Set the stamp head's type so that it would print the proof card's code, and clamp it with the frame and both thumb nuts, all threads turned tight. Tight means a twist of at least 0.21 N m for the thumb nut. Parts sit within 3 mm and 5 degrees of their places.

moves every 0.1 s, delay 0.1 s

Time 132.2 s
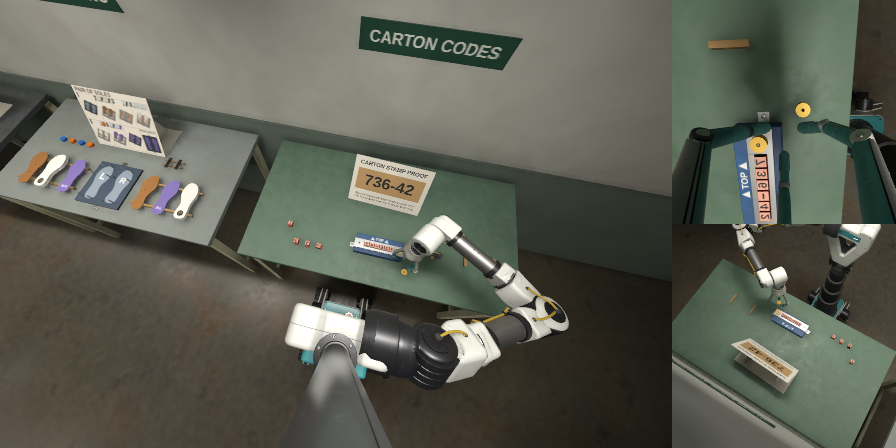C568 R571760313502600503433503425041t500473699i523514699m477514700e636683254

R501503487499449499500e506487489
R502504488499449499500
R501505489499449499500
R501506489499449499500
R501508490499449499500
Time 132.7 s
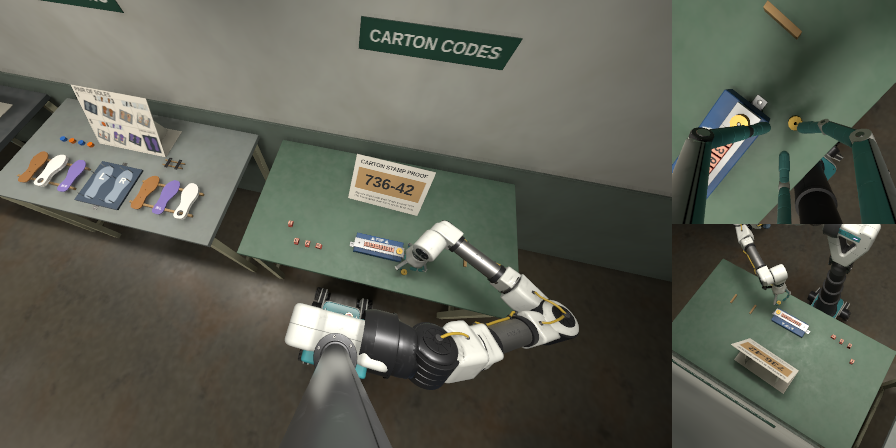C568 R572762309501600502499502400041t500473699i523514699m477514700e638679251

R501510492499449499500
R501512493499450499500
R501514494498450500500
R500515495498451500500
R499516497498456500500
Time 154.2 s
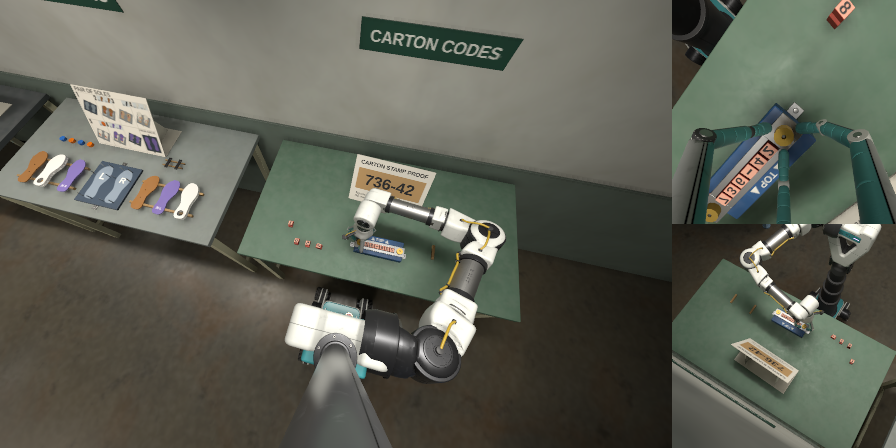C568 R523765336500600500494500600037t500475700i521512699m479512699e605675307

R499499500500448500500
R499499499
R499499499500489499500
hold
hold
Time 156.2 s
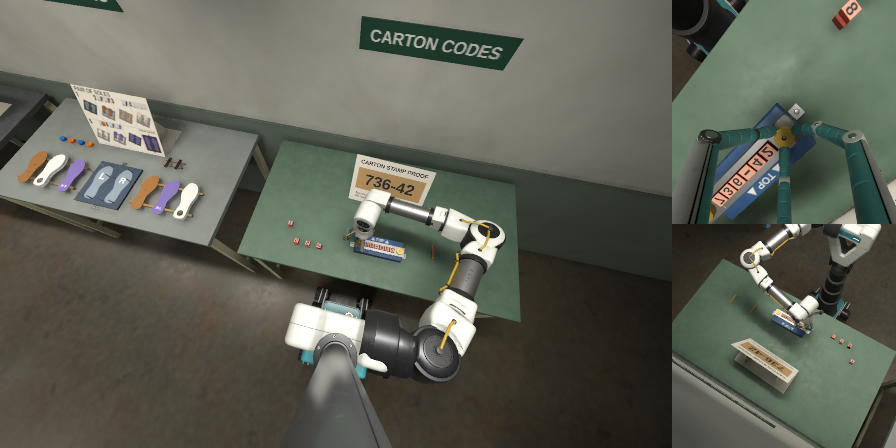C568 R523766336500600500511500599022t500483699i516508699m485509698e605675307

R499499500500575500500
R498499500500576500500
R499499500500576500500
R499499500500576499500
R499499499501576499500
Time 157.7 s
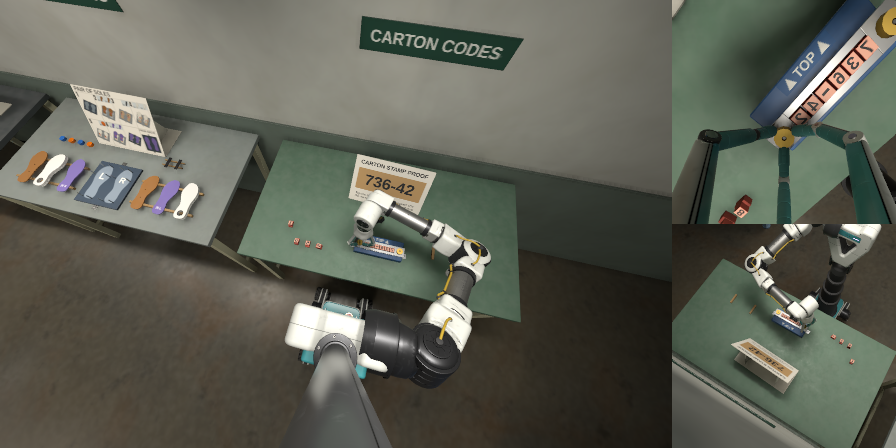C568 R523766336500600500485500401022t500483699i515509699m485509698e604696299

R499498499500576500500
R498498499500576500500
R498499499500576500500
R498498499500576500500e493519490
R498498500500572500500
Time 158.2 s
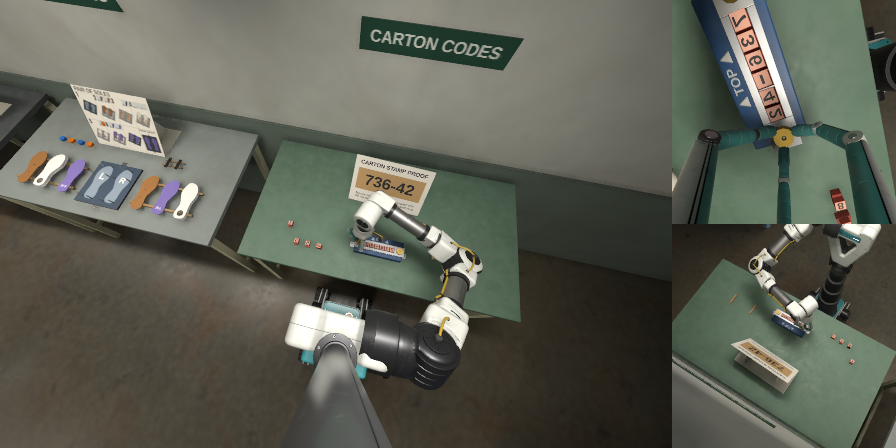C568 R523766336499600500407500464022t500482699i516509699m485509698e601705295

R499498500500552499500
R499498500500529500500
hold
R499498500500503500500
hold
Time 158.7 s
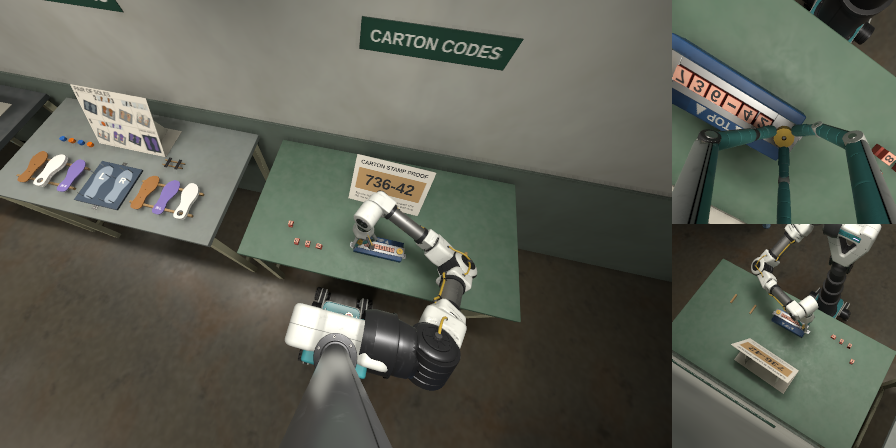C568 R523766336499600500402500520022t500482699i516509699m485509698e599710292

hold
R499496499500492500500t500506498i492496497m507494497
R499494499500482500500t500501500i499500500m500500501
R499494499500462500500t500499500i501500500m499501500
R498495499500445499500t500498500i501500500m499501500
R498498499500432499500i502500499m499501499
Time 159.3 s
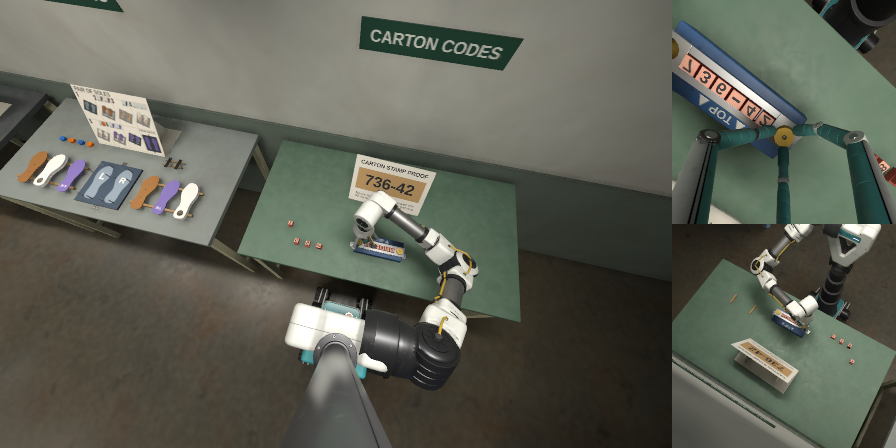C568 R523765336500600500400500503026t500481699i517510699m483509699e600708293

R498499499500427499500t500497500i503502500m498502500
R499499499500425500500t500496500i504502500m497502500
R499499499500425500500i503502501m497502501
R500499499500425500500
R499499499500425500500t500499501m498501501
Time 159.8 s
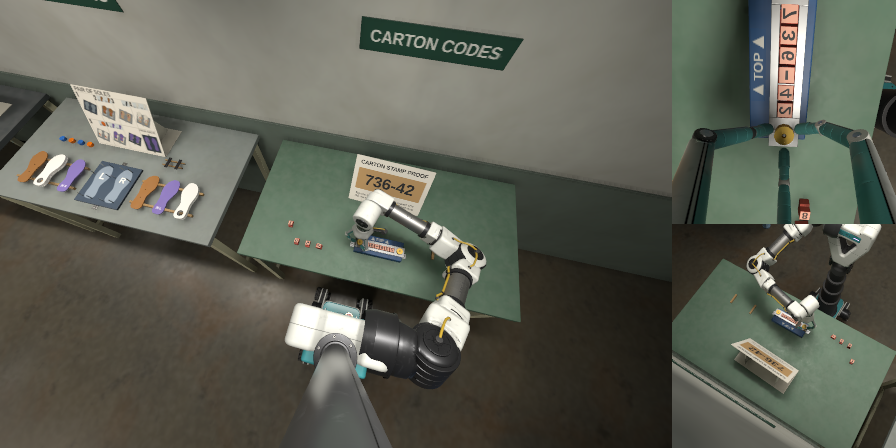C568 R523765336500600500443500418033t500477699i520512699m481511699e603699298

R499499499499424500500
R499499499499424500500
R499499500500424500500
R499499500500425500500
R499499499500425500500
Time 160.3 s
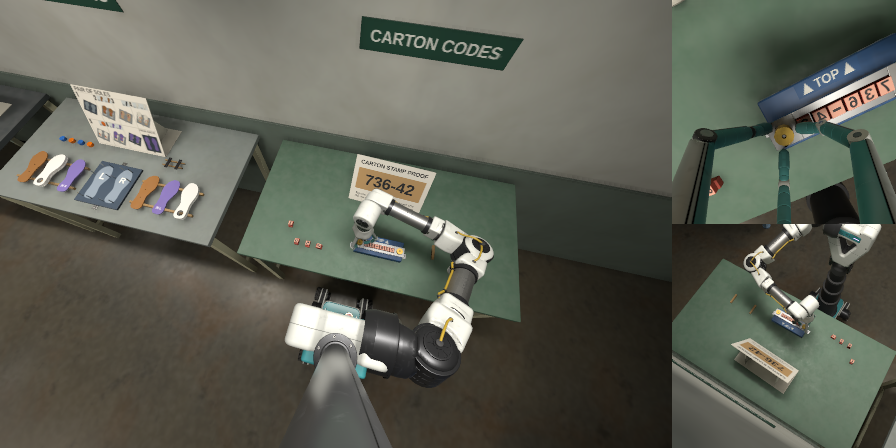C568 R523765336501600500544500410036t500475700i521512699m479512700e605691301

R499499499500425500500
R499499499499424500500
R499499500499424500500
R499499500499424500500
R498499499500425500500
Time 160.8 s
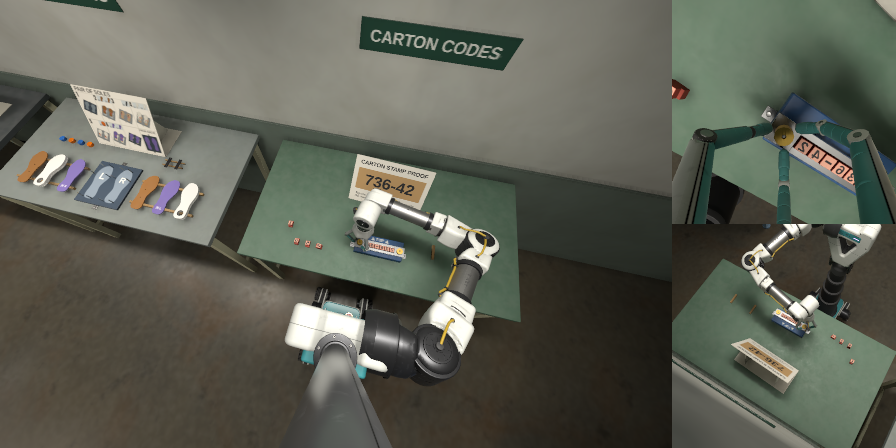C568 R523765336501600500600499494036t500476700i521512699m479512700e605684304

R499499499500425500500
R499499499500425500500
R499499499499424500500
R499499500499424500500
R499499500499424500500
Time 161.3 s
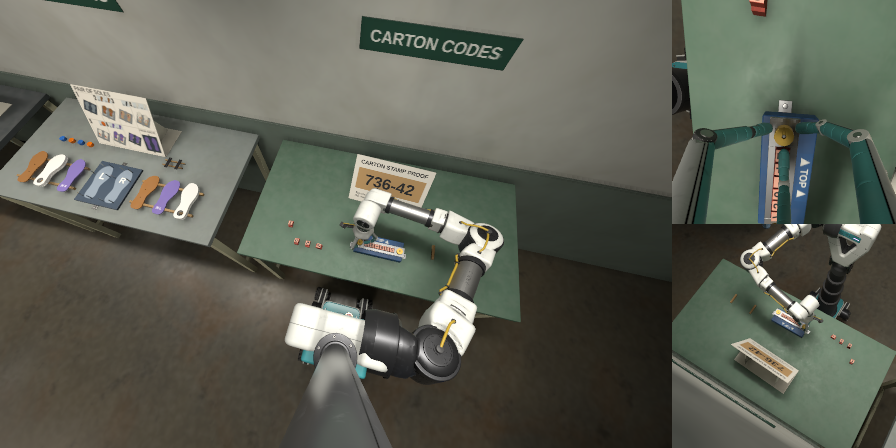C568 R523765336501600500554500584036t500476700i521512699m479512700e605678306

R499499499500425500500
R499499500500425500500
R499499499500428500500
R499499499500448500500
R499499499500471500500
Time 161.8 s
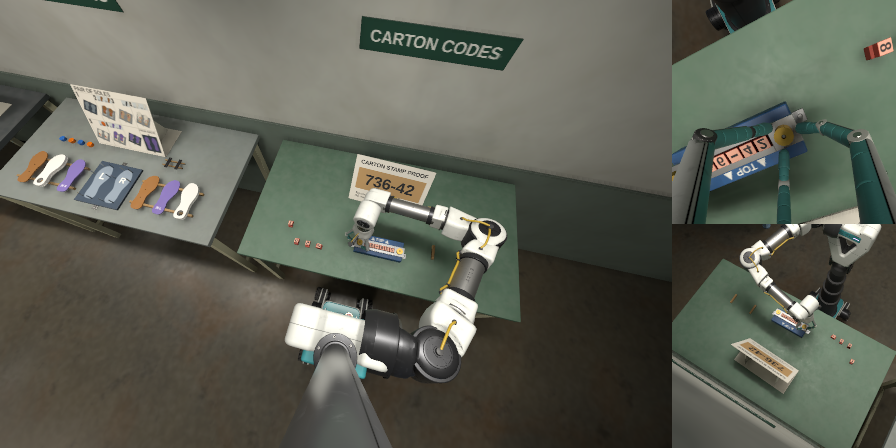C568 R523765336500600500454500589036t500476700i521512699m479512700e605673308

hold
hold
hold
hold
R499500499t500506500i496498500m505497500
R499501499
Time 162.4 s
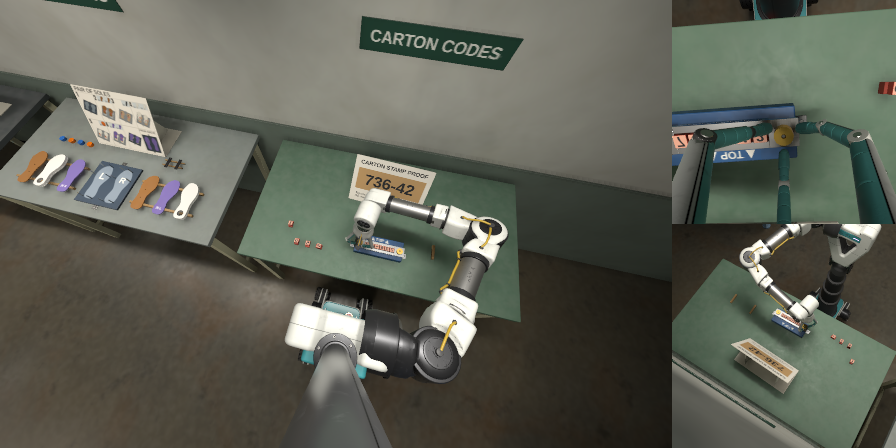C568 R523765336500600500433500574036t500476700i521512699m479512700e605672308

R499502499t500506500i496498500m505497500
R499502500500501499500t500503500i496498500m503498500
R499502500500507500500t500504499i496498499m504497499
R498501500500518500500t500508497i492495497m509495496
R499500499500537500500t500510496i491494496m511494495
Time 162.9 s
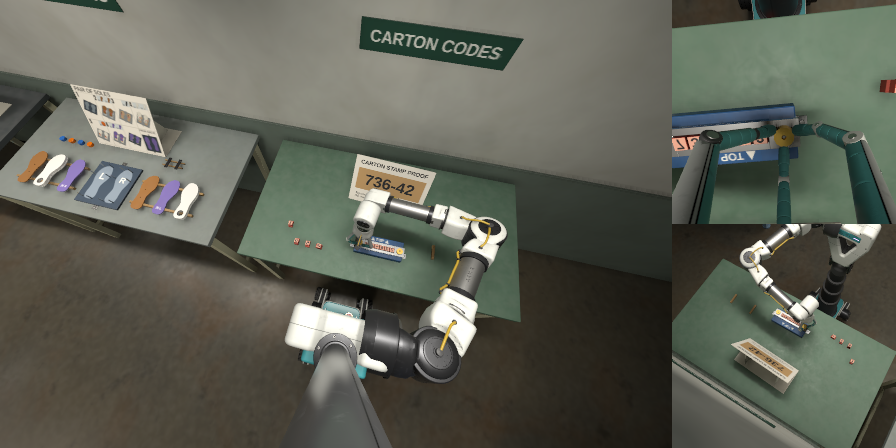C568 R523766336500600500436500577024t500482700i516509699m484509700e605672308

R499500499500555500500t500511496i489494496m511493496e501507497
R498499499500568500500t500512496i487494495m512491495
R498499499500573500500i486494495
R498499500500575500500i486493495m513490495
R498499500501575500500t500513496i486492495m515490494
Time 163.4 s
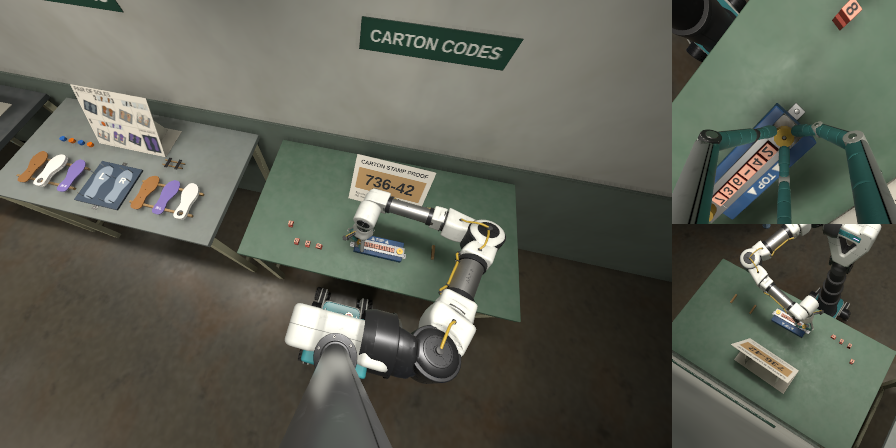C568 R523766336500600500511500599022t500483699i515509698m485509699e605675307

R499499500501576499500i485491495m516490494
R498499500501576499500i485492495
R499499500500576500500
R499499500501575500500
R499499500501575500500
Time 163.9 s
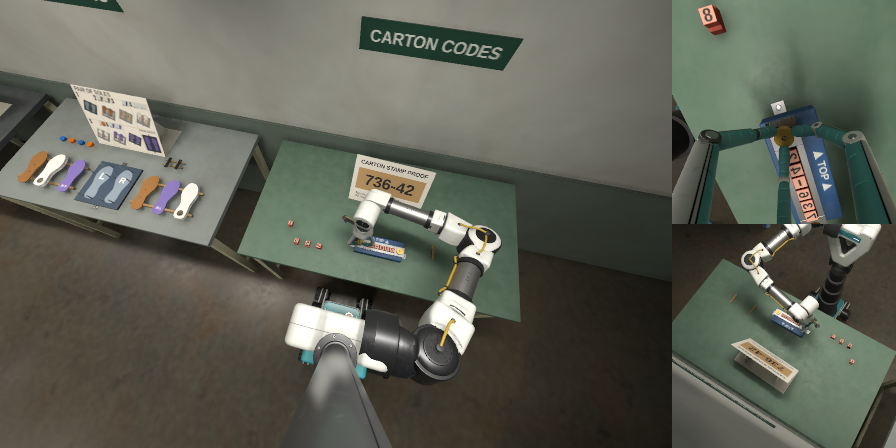C568 R523766336500600499592500539022t500483699i515509699m485509699e605681305

R499499500501575499500
R499499500500576499500
R499499500500576500500
R499499500501576500500
R499499499501576500500
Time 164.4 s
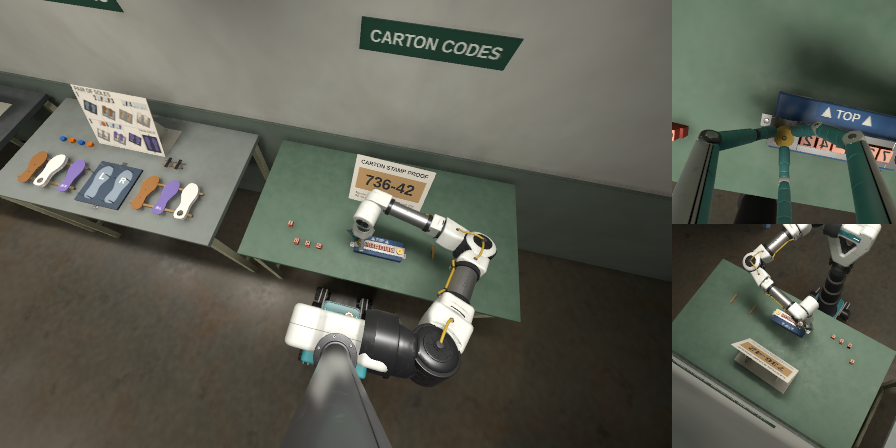C568 R523766336500600499579499439022t500483699i515509699m485509699e605688303

R499499499501575499500i485491494m516488494
R499499499500575499500
R499499499500575499500
R499499499500576500500
R499499499501576500500
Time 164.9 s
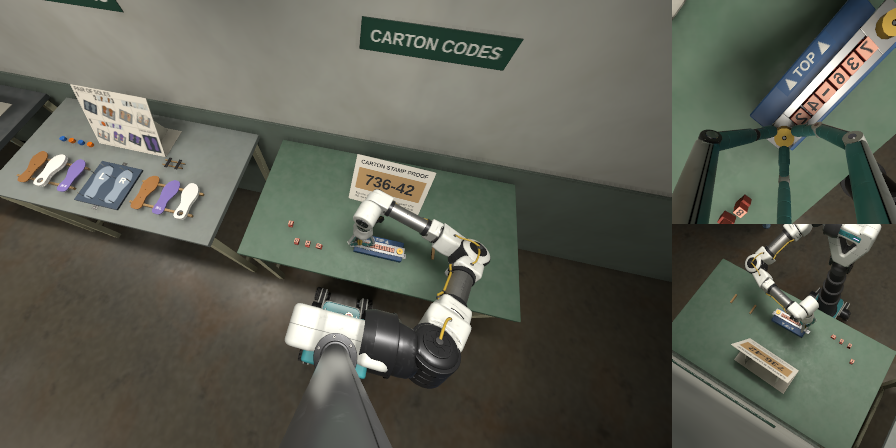C568 R523766336500600500486500401022t500483699i515509699m485509699e604696299

R499499499501576500500
R498499499500576499500e495518491
R498499499500575499500
R499499499500575499500
R499499499501572500500
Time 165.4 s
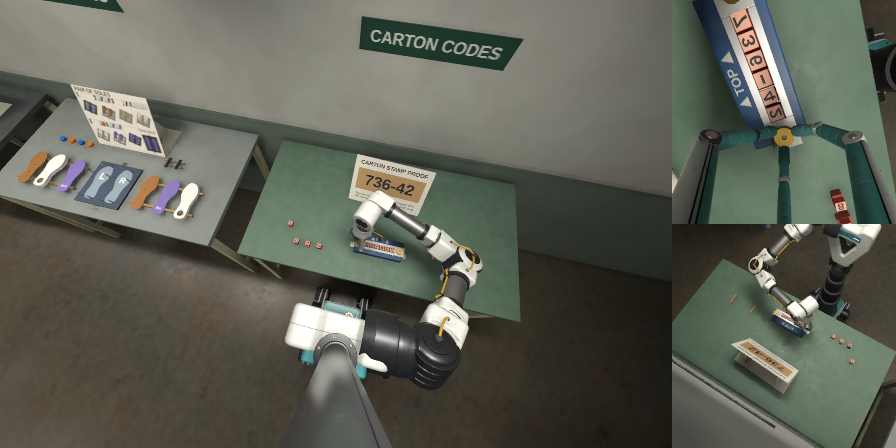C568 R523766336500600500407500464022t500483699i516509699m485509699e601704295

R499499499501552500500
R498499499500529500500
hold
hold
R499498499500501500500
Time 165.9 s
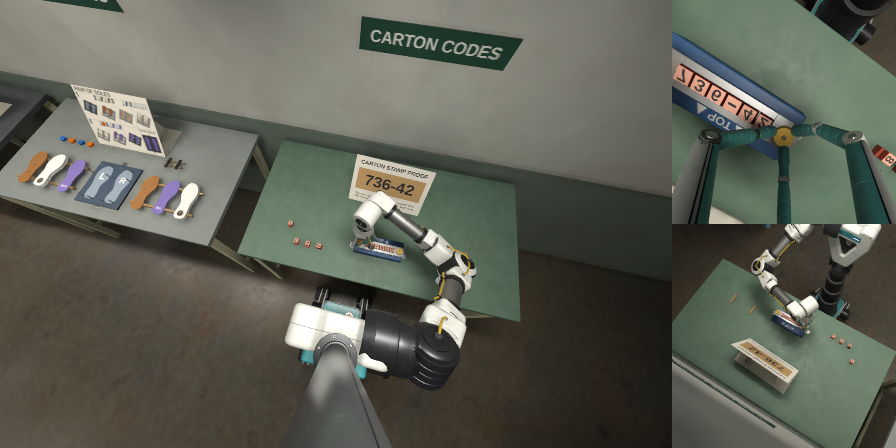C568 R523766336500600500402500519022t500483699i515509699m485508699e599710293

hold
hold
hold
R499497499500492500500t500506498i492496497m508494497
R499495499500482500500t500499500i500499500m500500501
R499494499500461500500i501500500m499501500
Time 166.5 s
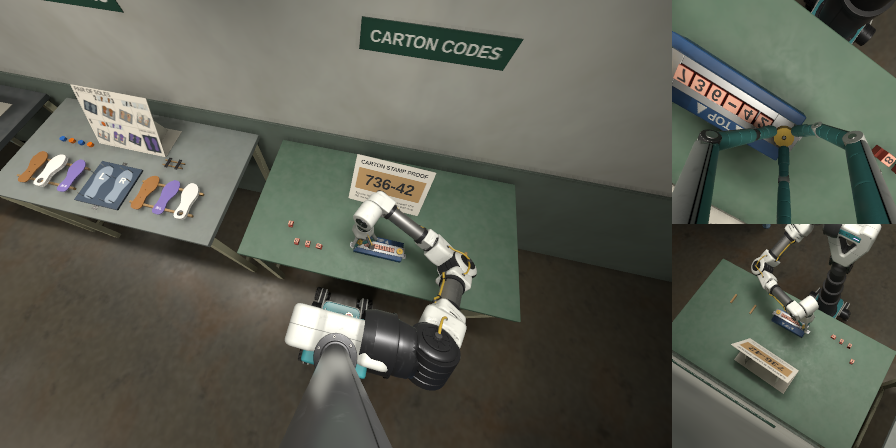C568 R523766336500600500401500516023t500482699i515509699m485508699e599710293

R499495500500443499500t500499500i502500500m499501500
R498497500500430499500t500498500i502501500m499501499
R499499500500425500500t500497500i503502500m498502500
R498499499500423500500t500495500i504502500m496503500
R499499499500422500500i503502500
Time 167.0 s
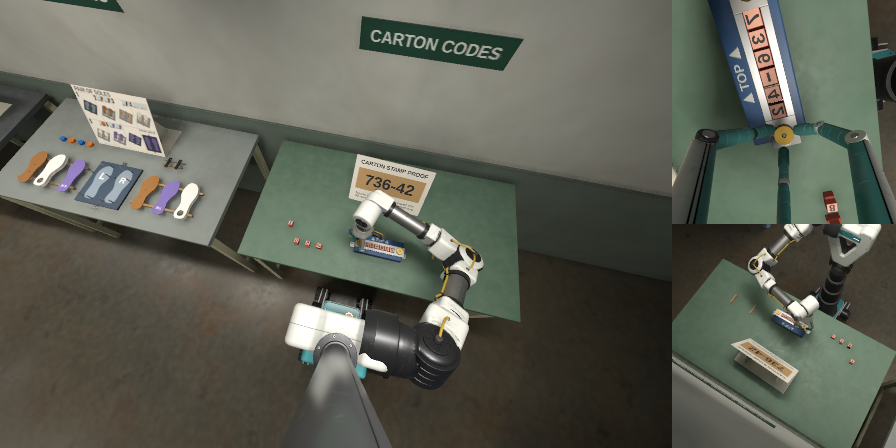C568 R523765336501600500422501438030t500479699i518511699m482510699e601703296

R499499499500422500500
R499499499499422500500m499501500
R499499499499422500500i501500501
R499499499499422500500
R499499500500422500500
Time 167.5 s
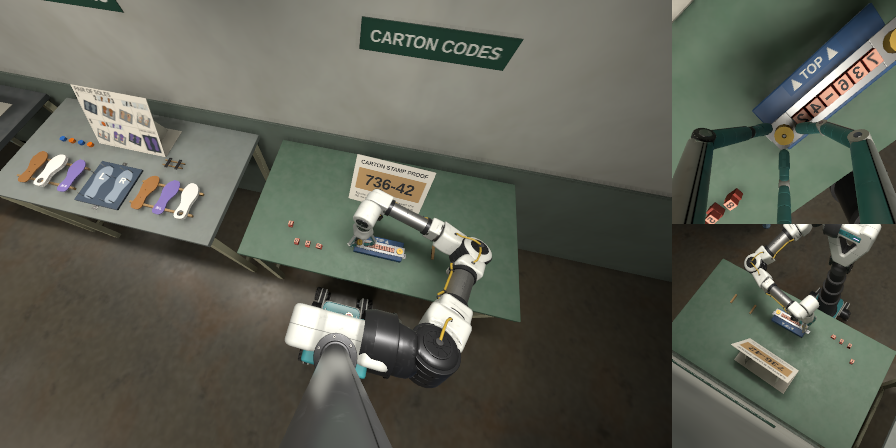C568 R523765336500600500519500402036t500476699i521512699m479513700e604694300

R499499499500422500500
R499499499500422500500
R499499499500422500500
R499499499500422500500
R499499499500422500500
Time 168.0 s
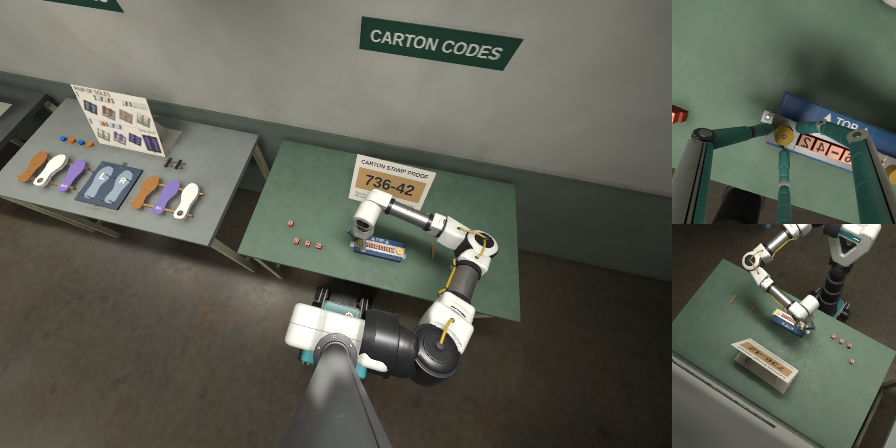C568 R523765336500600500596500472036t500476699i522512700m479513700e605686303

R499499499499422500500
R499499500499422500500
R499499500499422499500
R499499500500422500500
R499499499500422500500
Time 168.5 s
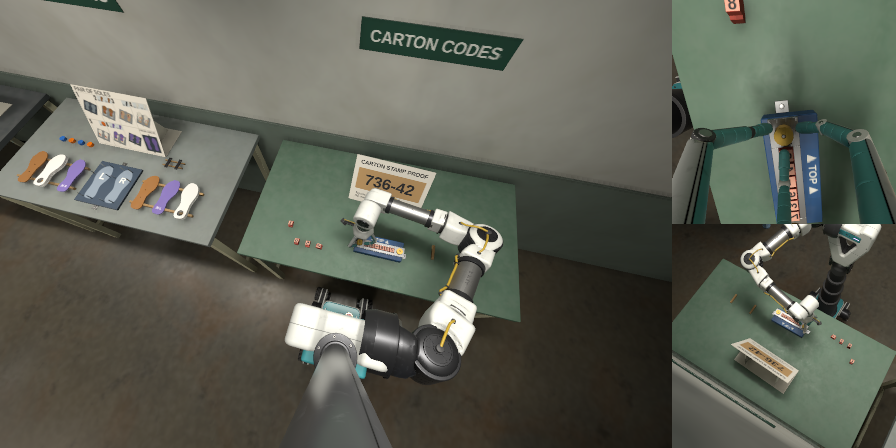C568 R523765336501600500569500572036t500476699i522512700m479513700e605680306

R499499499500426500500
R499502499500446500500
R499504499
R499504499
hold
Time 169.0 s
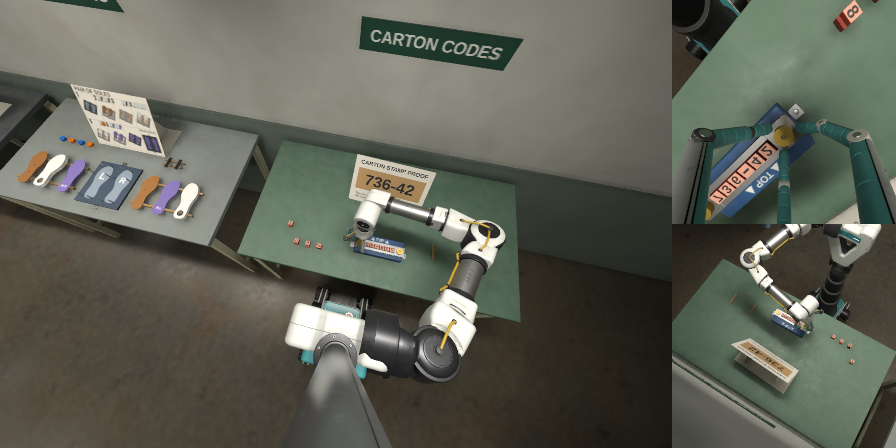C568 R523766336500600501497499600036t500476699i522512700m479513700e605675307

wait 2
Rt500502501i497498500m502498500
R499500500t500504501i495497500m504497500
Rt500504500i495497500m504497500
Rt500506500i495498500m504498500
Rt500503499i497499499m503499499
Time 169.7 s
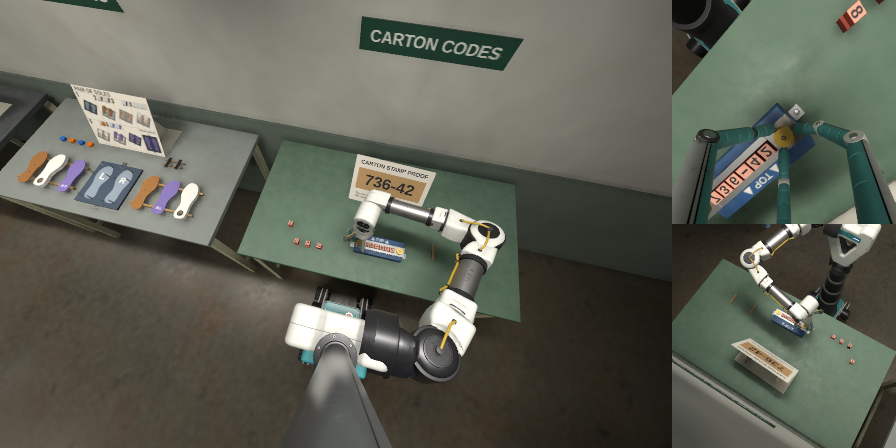C568 R523766336500600500496500600028t500479700i518510700m482510700e605676307

Rt500508497i490495496m509495496
Rt500513495i484490493m516491494
Rt500515495i482489492m517490493
Rt500512497i486491495m513492496
Rt500511497i487491495
R499499500500501499500
R499499500500507499500
R499499499500517500500
R499499499500536500500
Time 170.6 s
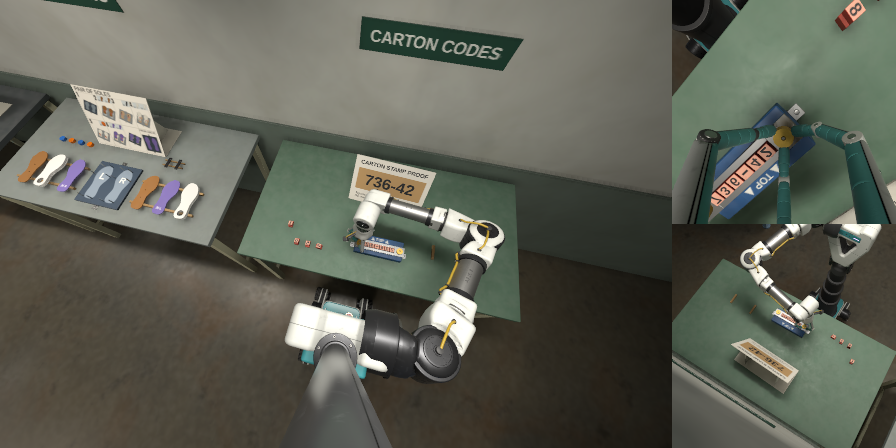C568 R523767336501600500500500600023t500482699i515508699m485509699e605676307

R499499499500553500500
R498499499500566500500
R498499500500571500500
R498499500500573500500i485494495m511491495
R498499500500573500500t500512496i483493494m513489494
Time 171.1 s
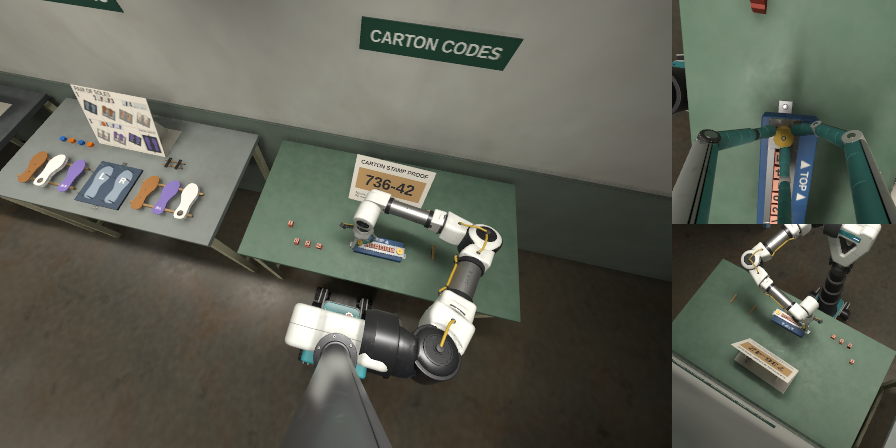C568 R523767336500600500570500571023t500482699i516507699m485510699e605680306

R498499500501573500500t500511497i485494495m511490495e502512494
R499499499501573500500t500512496i484492494m515489494
R499498499501573499500t500511497i486492495m514490495
R499499499500573499500t500512496i484490494m516489493
R498499499500573499500t500511497i486492495m514490495
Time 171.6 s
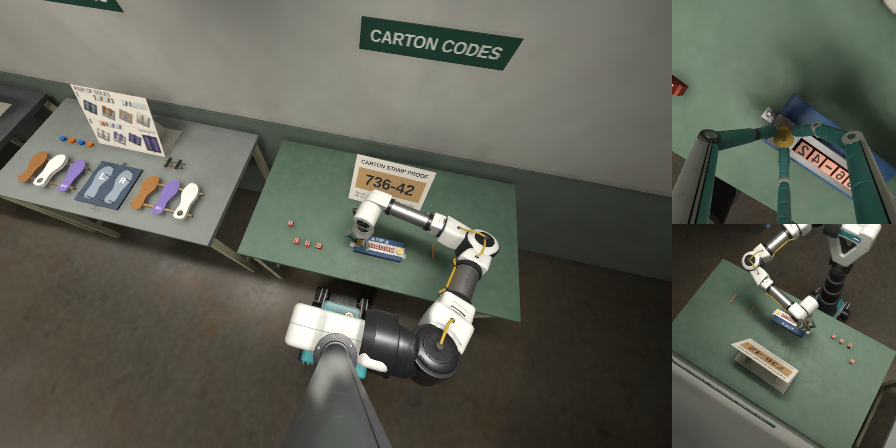C568 R523766336500600500597500477022t500482699i515508699m485509699e605685304

R498499500501574500500t500512496i483491494m515488494
R498498500501574500500t500510497i486493495m512490495
R499499500501574500500t500511496i483492494m514488494
R499498500500573500500t500513496i481490493m516487493
R499498500500573499500t500514495i479489492m518486492
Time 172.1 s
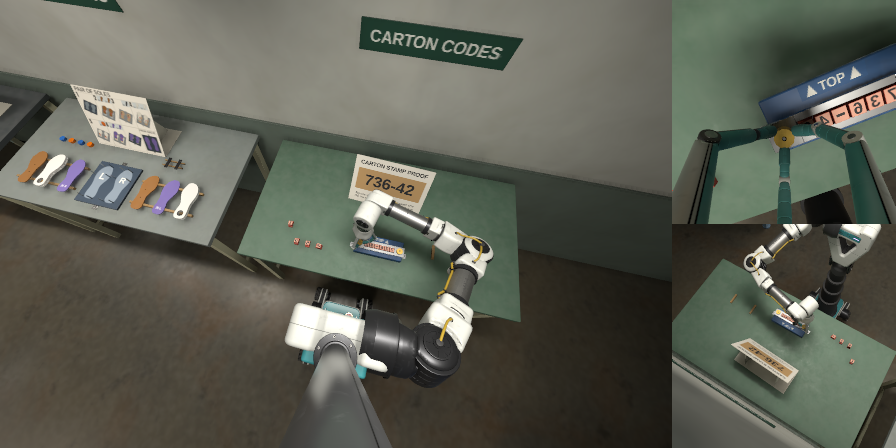C568 R523766336500600500530500405022t500483698i515509699m485510699e604692301

R498498500500573499500t500512497i482491494m515488494
R498498499500573499500t500510497i484492494m513489494
R498499499501573500500
R499499499501570500500t500512496i481492493m514487494
R499499499501551500500t500513496i479492493m514487494
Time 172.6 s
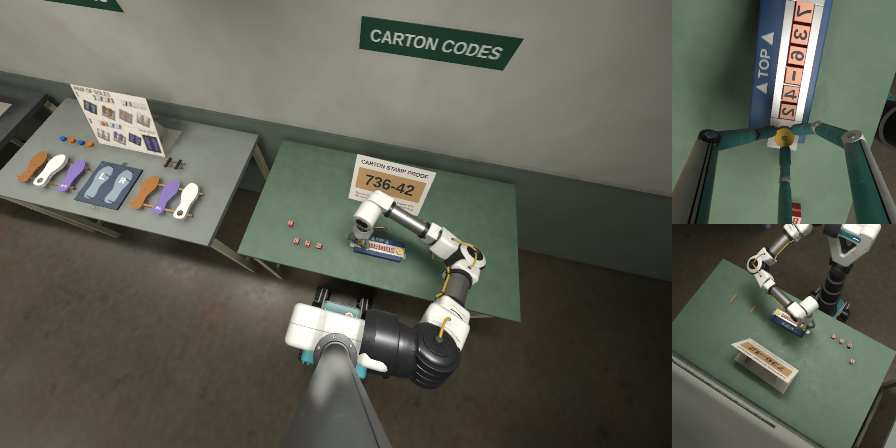C568 R523766336500600500435500424022t500483699i517507699m486510698e602700297

Ri479493493m513486494
R499498500500511499500t500514495i477493492m514486493
Rt500515495i476494491m515484493
hold
R499498499500500500500
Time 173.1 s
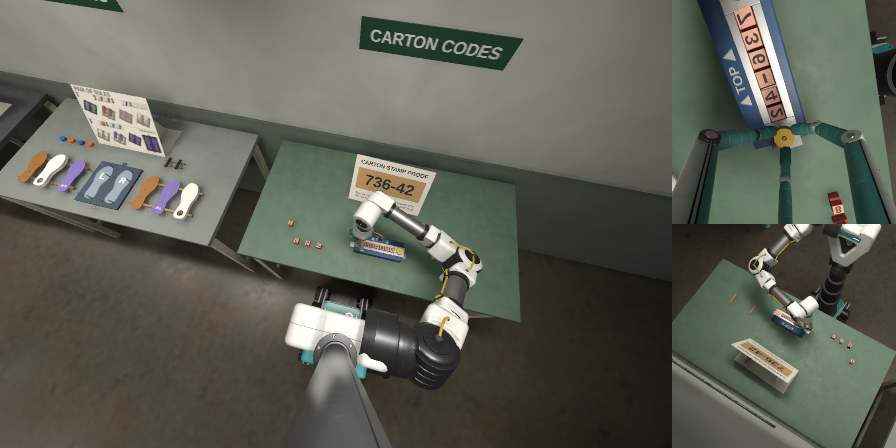C568 R523766336500600500413500451022t500483698i516507699m486510698e601704295

R499498499500498500500t500507498i488497496m508492497
R499498499500494500500t500499500i500500501m501500500
R498499500500493500500i501500500m499500500
Rt500499500i501501500m499501500
R499499499t500498499i501501499m498501499
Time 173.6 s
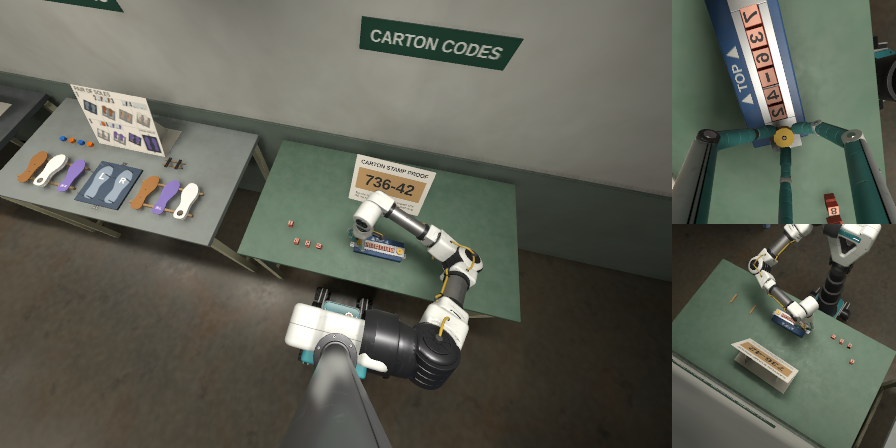C568 R523766336500600500416500446025t500481699i518508700m485511699e601704296

R499499499500499500500t500498500i502501500m498501500
Rt500497500i503502500m497501500
Ri503503500m497501501
Rt500497501m497500501
Ri500502500m497500501
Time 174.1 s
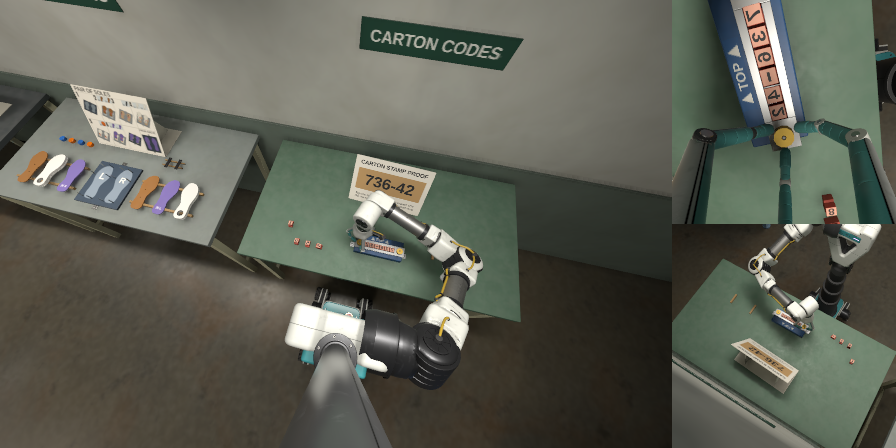C568 R523766336500600500416500445033t500478699i522510699m482513699e601704296

Rt500501501i497500500m501498500
R499498499t500504500i495499500m504497500
Rt500505500i496498500
Rt500505500i496498500m504497500
R499498499500501500500t500502500i498499500
R499499499500508500500t500507498i491495497m510494497
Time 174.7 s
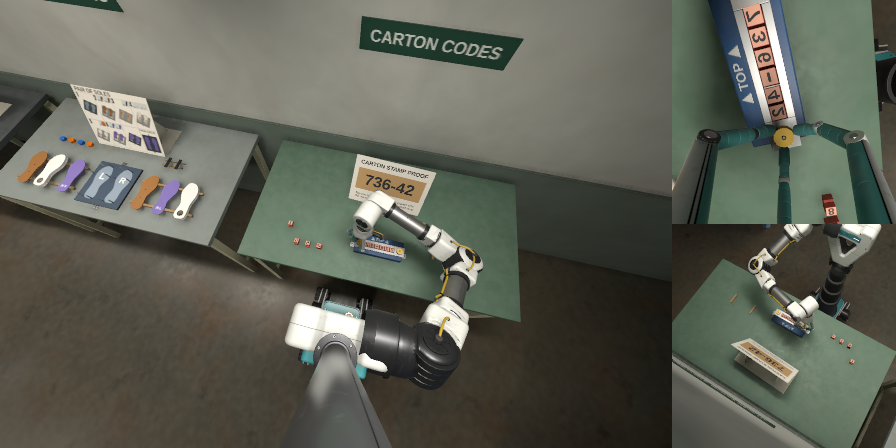C568 R523766336500600500416500445026t500481700i517510699m484510700e601703296

R499499499500517500500t500512496i485491495m516491494
R499499499501532500500t500512495i485491494m516490493
R499499499501542499500t500512496
R499499499501535500500i483493494m514488494
R499498499500521500500t500513496i479495493m514485493
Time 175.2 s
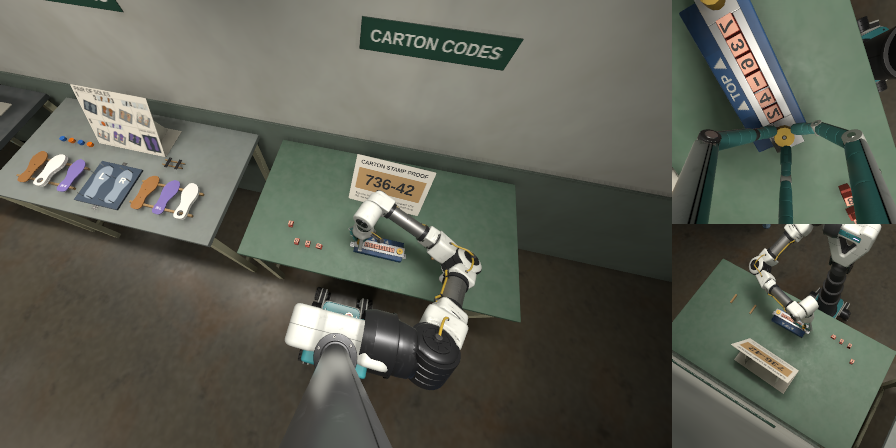C568 R523766336500600500404500471022t500483699i517506699m488511699e601706294

Rt500515495i476494492m515483492
Rt500516494i475494491m516482491
Ri475494491m516481492
Rt500516495i474495491m516481491
R499497499500497499500t500508498i487497496m508490496
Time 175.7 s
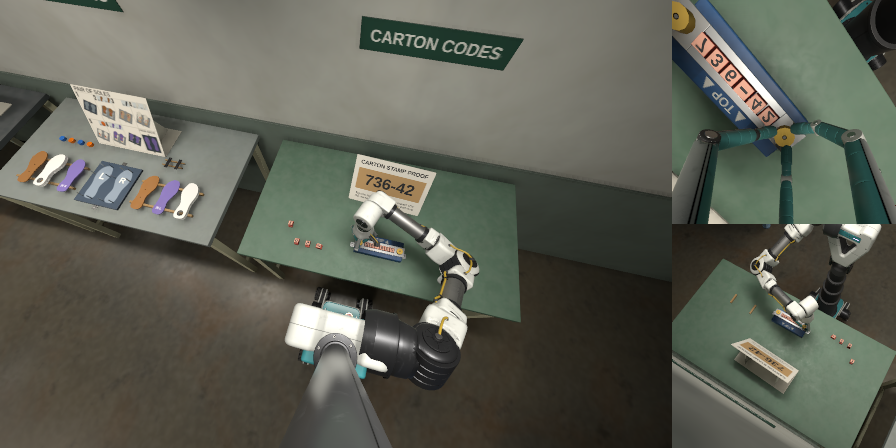C568 R523766336500600500401500489022t500483698i517506699m488511699e600708293

R499494499500489499500t500500501i500499500m501500500
R499493499500477499500t500499500i501500500m500501500
R499493499500463500500t500499500i502500500m499501500
R499498499500462500500t500498499i502501499m499501499
R499503499500473500500t500497500i503501500m498501500
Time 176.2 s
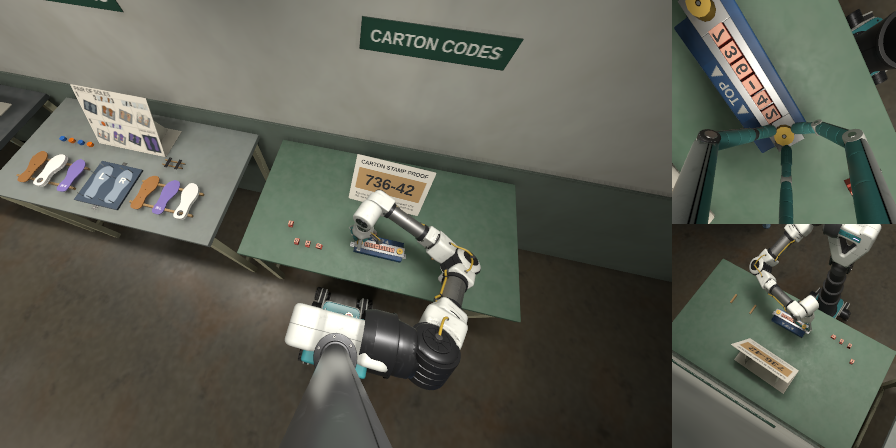C568 R524765336501600500405501468025t500482699i518507699m486512699e601705295

R499505499t500496500i503503500m494502500
Rt500496501i502504501m494501501
hold
Rm498499500
Rt500499500i500501500m499499500
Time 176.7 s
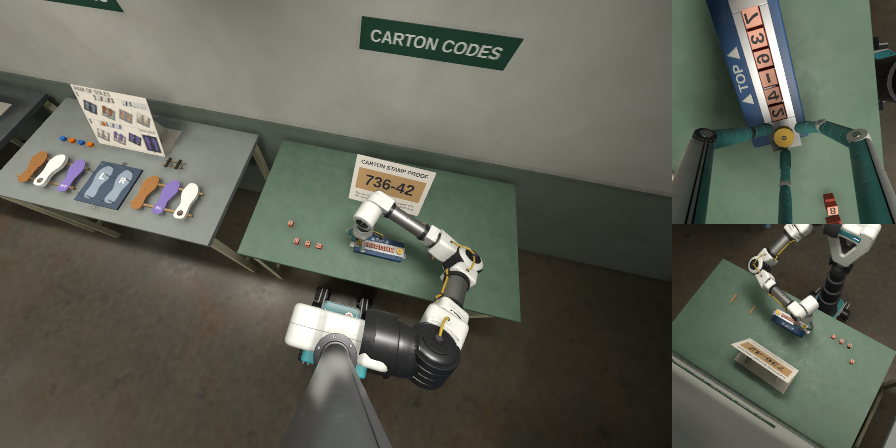C568 R524766336500600500415500447036t500476699i522511700m480513700e602704296

Rm499499500
Rt500503500i497499500m502498500
Rt500505500i495498500m504497500
R498500499
Rt500505500i495497500m504497500
Rt500502499i497498499m503498499
Rt500508497i489494496m511494496
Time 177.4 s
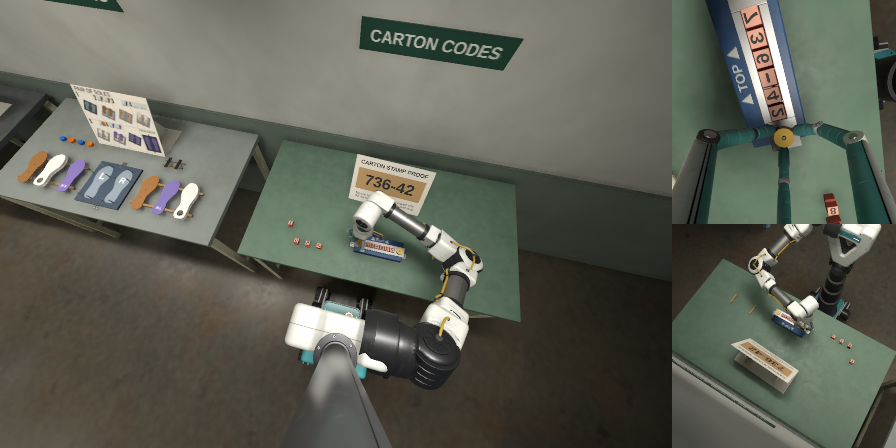C568 R523766336500600500415500447026t500481700i517510700m483509700e601704296

Rt500515494i481489492m519490492
Rt500518494i478487491m522488491
Rt500516495
hold
R498498499500501500500i480487492
R498498500500507500500
R498498500500517500500
R499498499501532500500
R499498499501542500500
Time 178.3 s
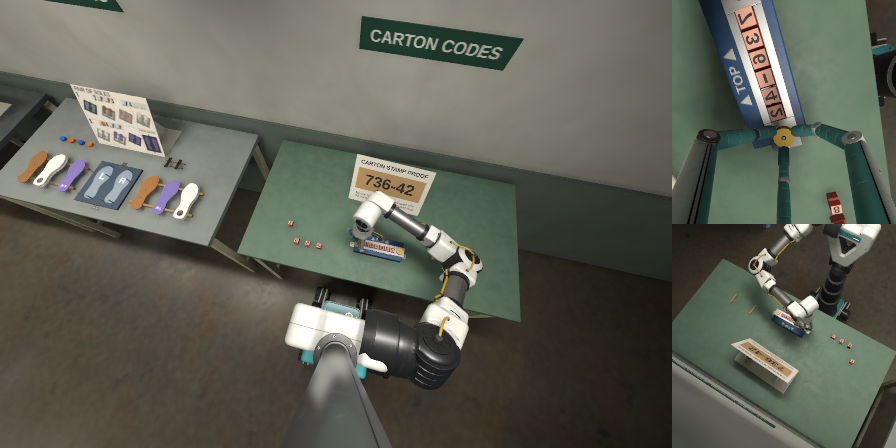C568 R523766336500600500412500453022t500482698i515508699m485509699e601704295

R499498499500535500500i477490491m518487492
R499499499500521500500i476493491m517484492
Ri475495491m514482492
Ri474496491m513480492
hold
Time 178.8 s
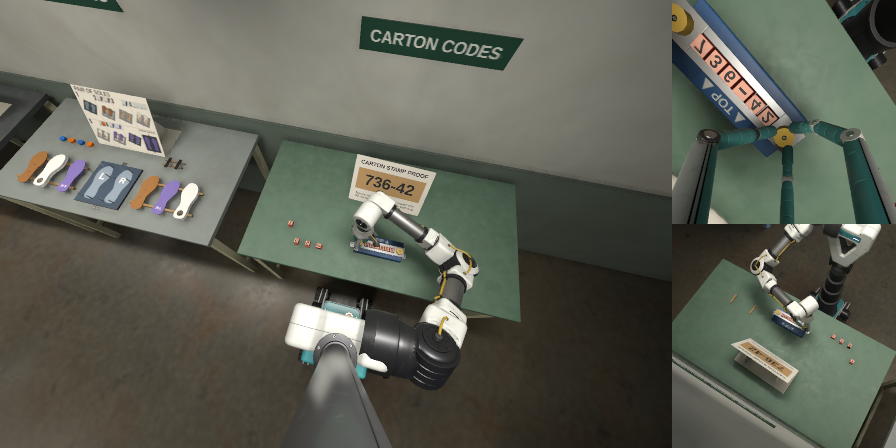C568 R523766336500600500400500490022t500483698i517504699m489512698e600708293

Ri474498491m513479492
R499498499t500508498i487498496m507490497
R499496499t500501500i500499500m501500500
R499491499500500500500t500499500i501500500m500501500
R499483499500499500500t500498500i502501500m499501500
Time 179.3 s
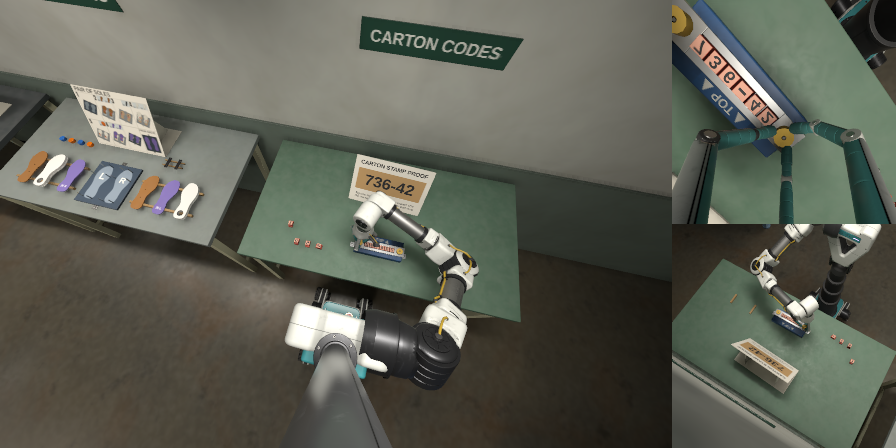C568 R523766336500600500400500490023t500482698i517505699m487512699e600708293

R507476497503491500500i502501500m499500500
R521472493508480500500t500496500i504504500m495502500
R537475488512468499500i503505500m494501500e550471473
R547481484514459497500t500496500i502505500m494500500
R550489483511454494500t500498501
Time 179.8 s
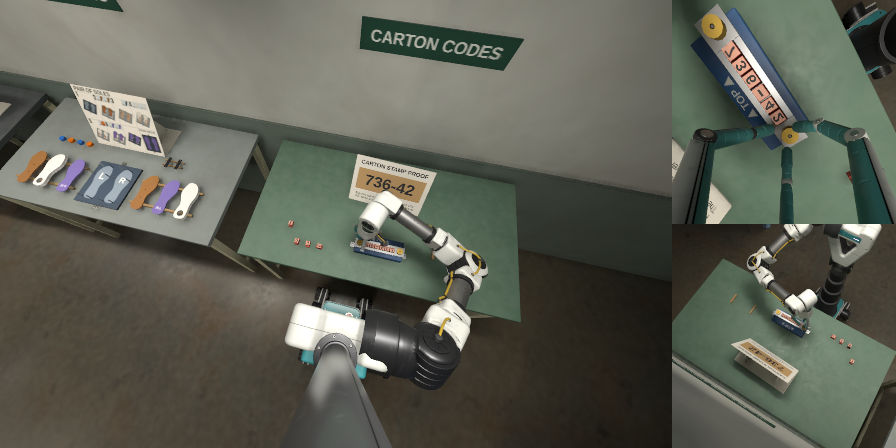C568 R529758335500600507404501473032t500478698i521508699m483514699e608703291

R549494484507451492500i500502500m498499500
R547497486502451490500t500499501
R547499487499450490500
R548502488495451491500
R549505489490451493500
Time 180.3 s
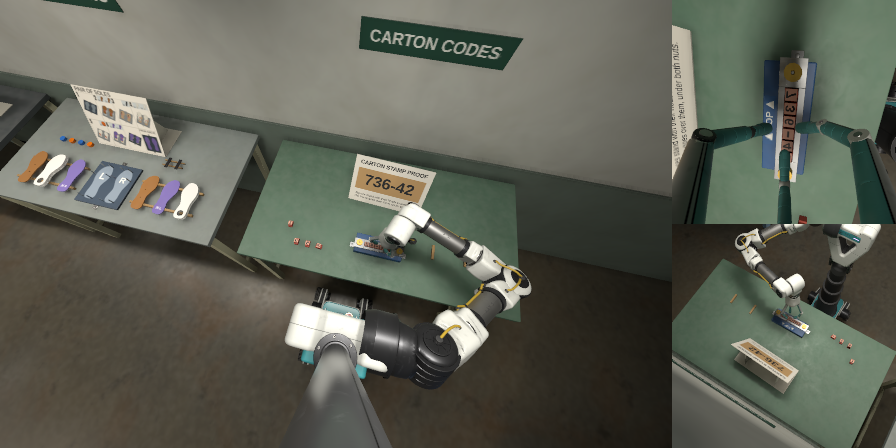C568 R549755330501599517442514420037t500475700i522512699m479513699e626690276

R546512491487455495500
R537520494487461498500
R525525495490471500500
R512525497494482500500
R504518498
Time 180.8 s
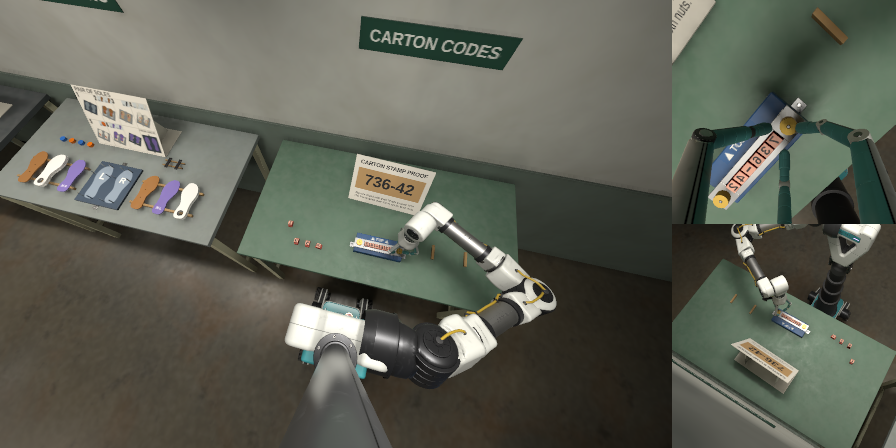C568 R566761326500600502498502400037t500475700i522512699m479513699e632683266

R500510499
hold
hold
hold
Rt500503500i498500501m501498501
R499499500t500505500i496498501m503497501
